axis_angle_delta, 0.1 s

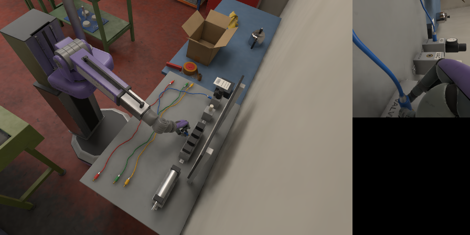R 750 -17 58, 65 -4 -76, 7 100 0, 0, tips 16 36 122, 16 60 122, 7 32 70, -8 29 64, -17 31 57. Base. Camera 811 -568 1126, -13 50 -86, 91 40 10

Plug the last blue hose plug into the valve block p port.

position: 0.3 0.0 -0.2; rotation: -0.05 0.05 1.00 0.5; thumb: 0.4 3.8 -2.2; index: 0.7 -3.6 -1.8; middle: 0.0 0.0 0.0; ring: 0.0 -0.1 -0.2; little: 0.1 0.0 0.1
